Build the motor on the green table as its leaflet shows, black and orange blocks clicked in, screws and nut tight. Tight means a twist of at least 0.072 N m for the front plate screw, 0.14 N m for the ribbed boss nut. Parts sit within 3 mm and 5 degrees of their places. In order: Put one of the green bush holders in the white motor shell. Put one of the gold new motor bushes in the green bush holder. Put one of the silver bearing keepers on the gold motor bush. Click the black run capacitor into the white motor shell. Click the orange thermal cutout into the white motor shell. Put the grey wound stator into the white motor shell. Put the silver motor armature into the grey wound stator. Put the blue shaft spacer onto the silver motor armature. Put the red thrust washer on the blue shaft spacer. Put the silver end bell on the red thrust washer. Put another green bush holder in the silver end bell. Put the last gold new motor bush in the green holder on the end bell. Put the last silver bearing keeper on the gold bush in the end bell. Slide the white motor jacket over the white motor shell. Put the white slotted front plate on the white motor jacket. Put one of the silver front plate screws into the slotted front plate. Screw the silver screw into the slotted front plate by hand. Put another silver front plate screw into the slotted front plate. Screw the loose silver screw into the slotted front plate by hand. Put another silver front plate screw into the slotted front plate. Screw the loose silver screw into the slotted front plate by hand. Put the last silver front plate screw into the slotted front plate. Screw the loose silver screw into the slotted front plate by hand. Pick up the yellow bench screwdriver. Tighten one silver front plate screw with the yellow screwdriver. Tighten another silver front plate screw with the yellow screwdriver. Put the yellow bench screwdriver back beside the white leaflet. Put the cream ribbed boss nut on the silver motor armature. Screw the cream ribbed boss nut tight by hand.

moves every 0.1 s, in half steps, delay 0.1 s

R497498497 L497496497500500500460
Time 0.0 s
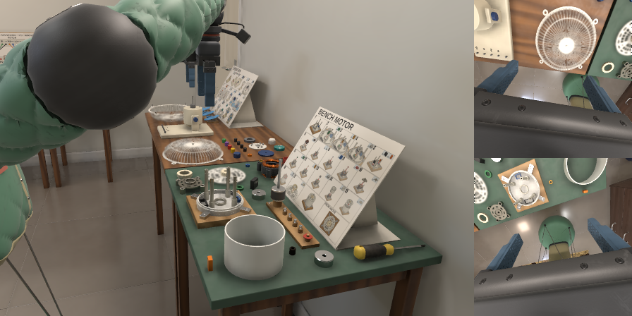C520 R486545467500600500523500403110e467511343 L456565632500600500523500403110e332534647

R485498486 L505504482500500500460
R467498471 L517516461500498500460
R445496452 L531530436500498500460
R428496438e474506449 L541538416500498500477e556470488
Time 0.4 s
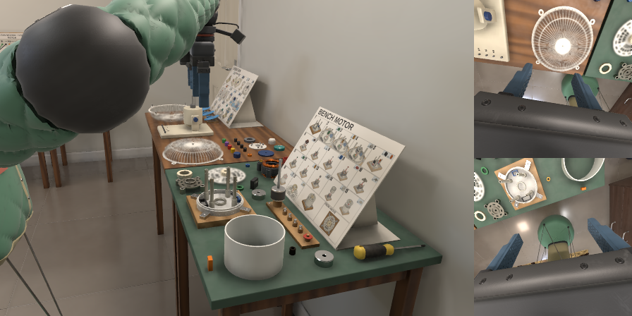C520 R480545462500600500523500403110e465512338 L460568626500600500524500403046e336532647

R418498431e467504441 L546546407500496500500e566466485
R417498429e466508440 L546548407e572468482
R415498430e464512441 L546550410500496500500e576480484
R415496430e460514439 L549552407e584498487
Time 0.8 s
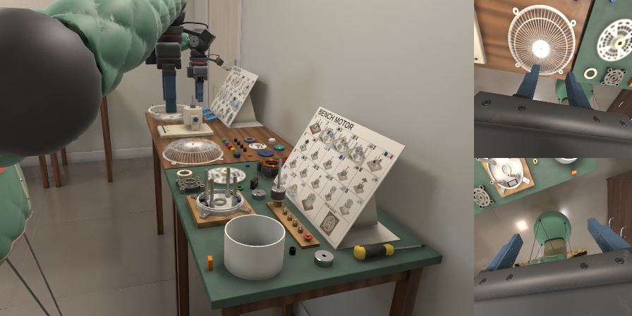C520 R463545448500600500523500403110e456513324 L470579607499600500526500403044e348526644

R421496434e463514442 L549550407499496498500
R430498441e468514451 L549550407
R445498455e476512463 L548548405500496497500
R462498469 L549550404
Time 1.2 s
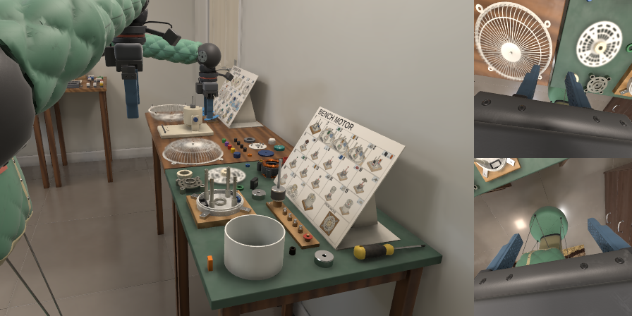C520 R449545436501600500523500403110e448515313 L480590588500600500528500404044e365524640

R483498483 L549548407500496500500
L549550407
L549548407499496498500e597492456
R497496500 L546548407e597494450
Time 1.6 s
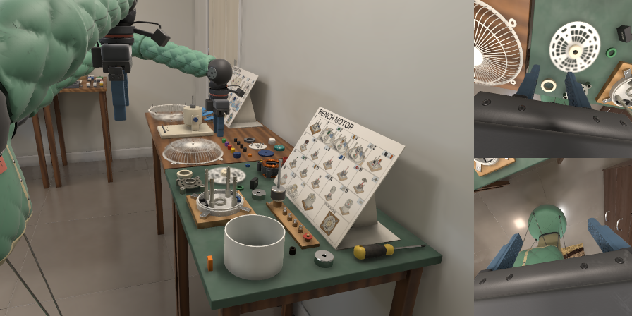C520 R447545434500600500523500403110e447515311 L490601569499600500531500405044e383522632

L548548405499496498500e602500446
L548550405e602508443
L549548407500496500500e601510439
L546548410e596516437
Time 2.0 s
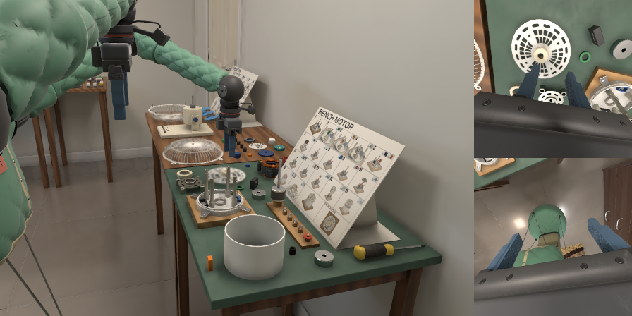C520 R447545434500600500523500403110e447515312 L501612549499600500533500406044e402522621

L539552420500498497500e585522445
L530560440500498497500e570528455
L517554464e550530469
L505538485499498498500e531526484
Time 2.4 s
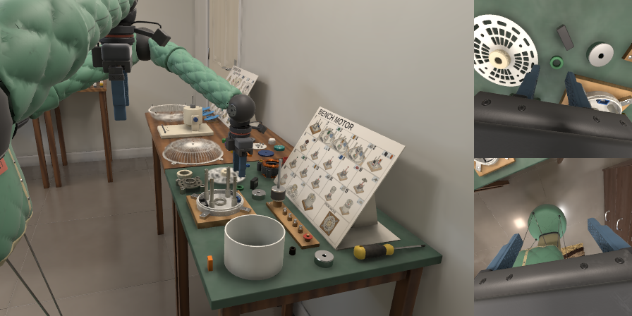C520 R447545434500600500523500403110e447515312 L508624536500600501535501406044e415525612

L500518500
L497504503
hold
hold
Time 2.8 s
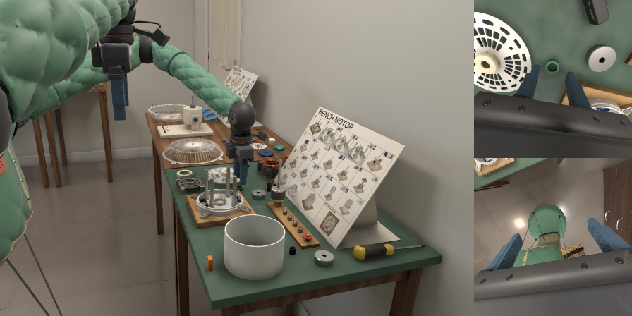C520 R447545434500600500523500403110e447515311 L508626536500600500535500406044e416527612

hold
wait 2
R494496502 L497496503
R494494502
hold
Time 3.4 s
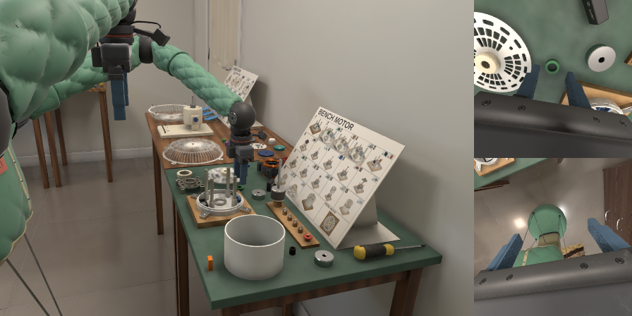C520 R447545434500600500523500403110e447515312 L508626536500600500535500406044e416527612

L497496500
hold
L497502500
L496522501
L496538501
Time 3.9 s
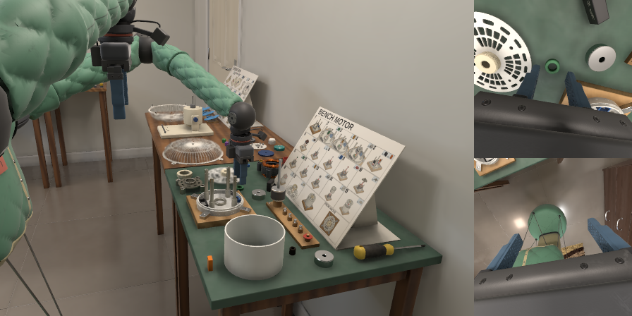C520 R447544434500600500523500403110e447515312 L508628536500600500535500406044e416528612

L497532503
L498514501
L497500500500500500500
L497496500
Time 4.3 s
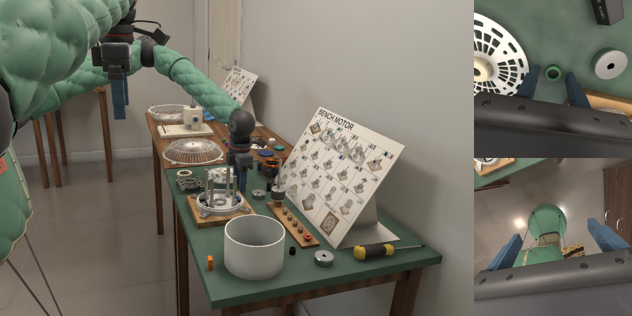C520 R447545434500600500523500403110e447515312 L508633536500600500535500406044e417530612

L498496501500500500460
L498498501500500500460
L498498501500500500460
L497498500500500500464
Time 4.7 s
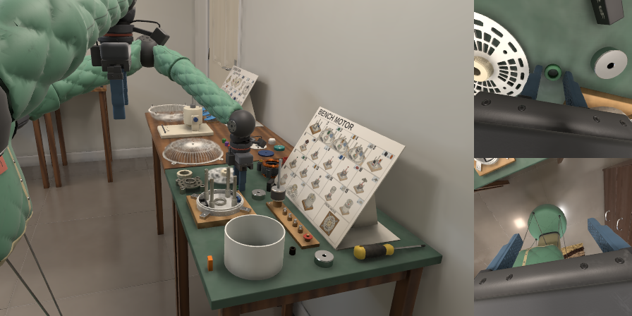C520 R447544434500600500523500403110e447515312 L508632536500600500535500406027e417530612

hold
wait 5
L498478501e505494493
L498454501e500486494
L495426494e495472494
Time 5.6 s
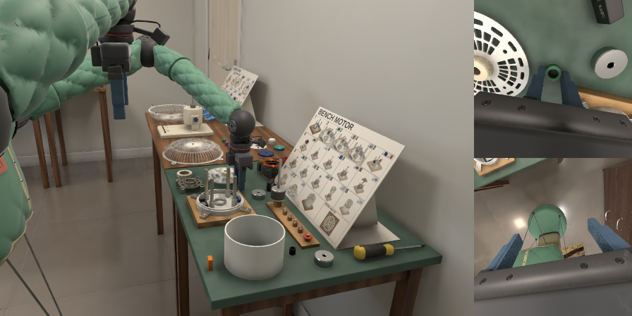C520 R447545434500600500523500403110e447515312 L508630536500600500535500406027e416528612

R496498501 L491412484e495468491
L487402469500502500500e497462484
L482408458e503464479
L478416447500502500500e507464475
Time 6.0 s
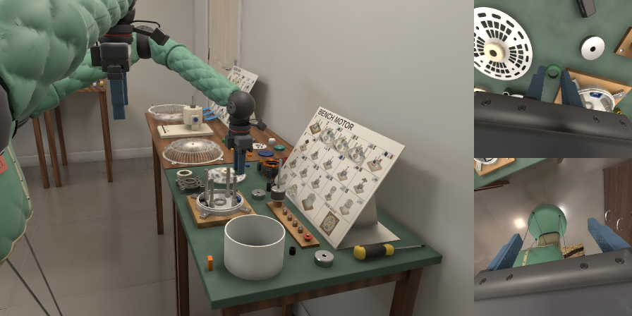C520 R447545434500600500523500403110e447515312 L506613532500600500534500406027e414519610

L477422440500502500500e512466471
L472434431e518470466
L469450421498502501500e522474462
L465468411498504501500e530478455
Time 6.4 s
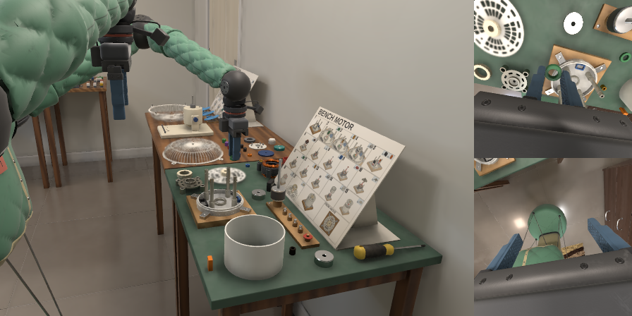C520 R447545434500600500523500403110e447515312 L501598519500600501533500406027e415511605

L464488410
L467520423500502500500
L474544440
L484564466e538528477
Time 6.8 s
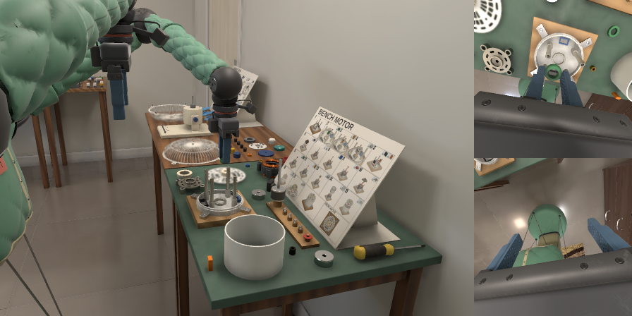C520 R447545434500600500523500403110e447515312 L494599501500600501532501405027e421509597

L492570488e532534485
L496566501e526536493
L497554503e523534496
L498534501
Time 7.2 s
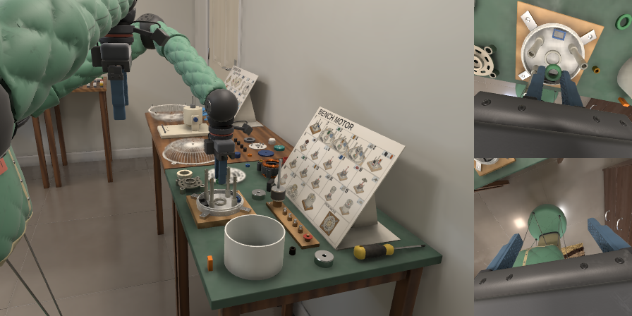C520 R447545434500600500523500403110e447515312 L493613498499600500532500405027e425514595

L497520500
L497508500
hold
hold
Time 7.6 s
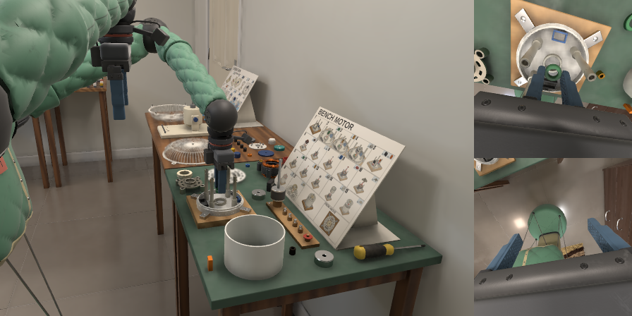C520 R447545434500600500523500403110e447515312 L493617498500600500532500405027e426516595

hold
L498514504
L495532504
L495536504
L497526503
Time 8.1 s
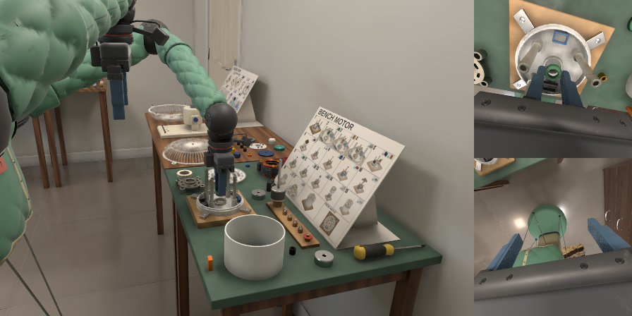C520 R447545434500600500523500403110e447515312 L493621498500600500532500405027e428518595

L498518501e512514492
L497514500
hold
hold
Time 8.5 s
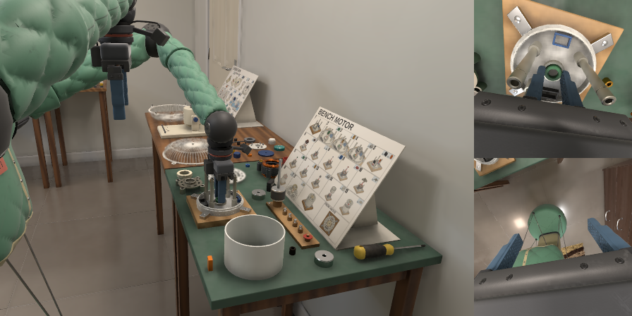C520 R447545434500600500523500403110e447515312 L493625498500600500532500405027e428519595

hold
L498500501500502500510
L498500501500500500507
L498500501500500500500
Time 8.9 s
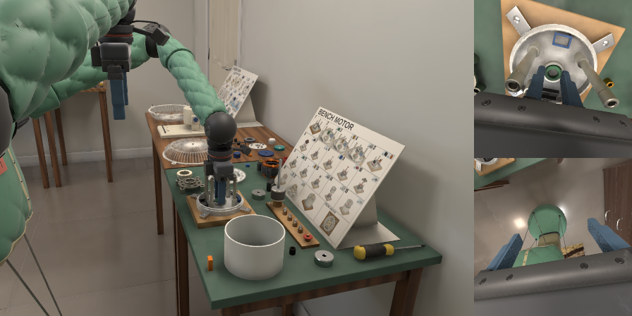C520 R447545434500600500523500403110e447515312 L493625498500600500531500405036e428520595

L498500501
hold
hold
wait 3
L498456501
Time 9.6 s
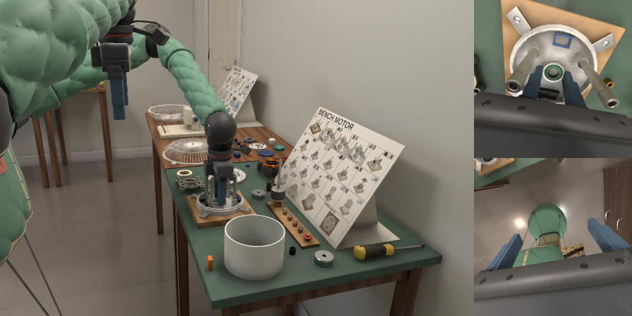C520 R447545434500600500523500403110e447515312 L493625498500600500531500405034e428520595

L498412501e484468500
L497386500e476454500
L497392497e482460495
L505406475e500470479
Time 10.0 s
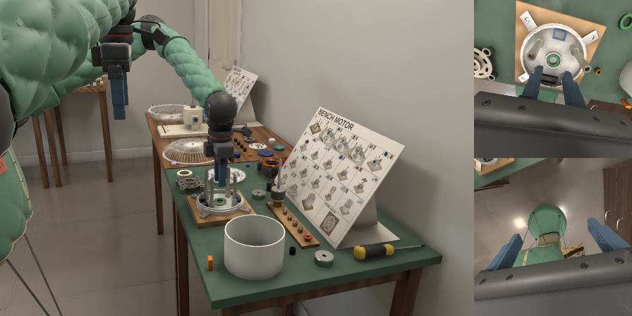C520 R447545434500600500523500403110e447515312 L493606498500600500531500405034e423511596

L512432450e523478456
L518466423e544490435
L522494409e558502420
L519526409e564518421
